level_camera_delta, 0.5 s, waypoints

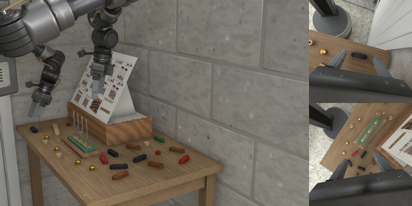R -214 342 1397, -17 99 2, 10 0 99, 79. L -553 520 1675, -38 89 -27, -57 1 82, 79. Camera 589, 0 26 96, 100 1 0

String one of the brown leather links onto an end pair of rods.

R572555461507583512500 L499512500500501501500
